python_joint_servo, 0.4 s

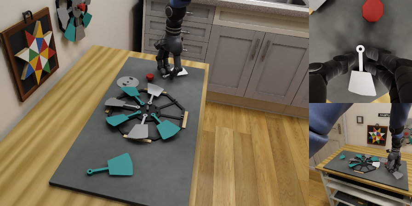R joints -8 136 -53 116 -20 21 -172, 349 -809 39, -1 -1 -100, 20 -98 0, 19, tips 0 -22 177, 15 20 178, -15 20 178. Torso joints 577. Base. Camera 804 35 609, -34 -72 -61, -92 38 7
arm.servo_j([-0.143, 2.370, -0.921, 2.021, -0.344, 0.362, -2.998])
arm.gripper.move(0.019)
arm.move_thumb(0.000, -0.022, 0.177)
arm.move_index(0.015, 0.020, 0.178)
arm.move_middle(-0.015, 0.020, 0.178)
torso.move(0.577)
base.move(0.000, 0.000, 0.000)

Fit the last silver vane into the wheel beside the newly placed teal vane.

arm.servo_j([-0.143, 2.369, -0.921, 2.021, -0.344, 0.360, -2.998])
arm.gripper.move(0.008)
arm.move_thumb(0.000, -0.016, 0.177)
arm.move_index(0.015, 0.014, 0.178)
arm.move_middle(-0.015, 0.015, 0.178)
